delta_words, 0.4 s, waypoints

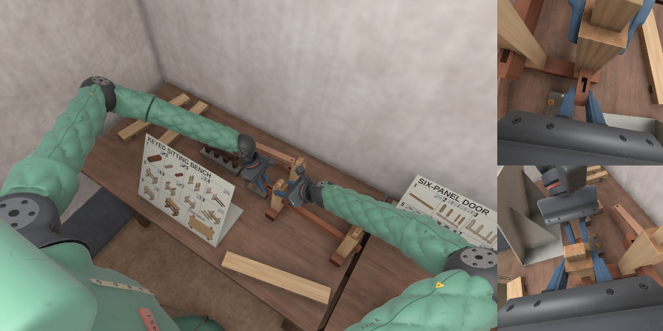R 112 1008 564, -60 64 47, 62 1 79, 40. L 58 1069 607, 39 87 -30, -62 0 -79, 20. Base. Camera 1193, -1 83 55, 100 1 0

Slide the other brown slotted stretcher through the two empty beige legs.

R right 0 tipaway 0 close 10 L right 15 near 12 tipaway 0 close 20 B500500500
